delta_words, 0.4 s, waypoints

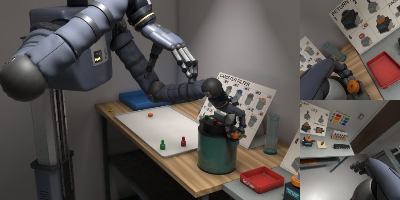R 47 216 864, 0 100 0, 95 0 -31, 96, tips 15 -12 123, 21 106 124, 4 106 125, -13 107 122, -28 104 102. L 315 543 1250, 0 100 -1, -88 0 -48, 21, tips 12 -28 123, 23 -65 124, 6 -63 123, -10 -40 62, -21 -39 56. Base. Camera 1578, 0 31 95, 100 1 0

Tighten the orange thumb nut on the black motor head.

R right 1 L right 2 tipaway 1 cw 17 close 15t504485496i500506499m500503499r500500496l500499497 B500500500
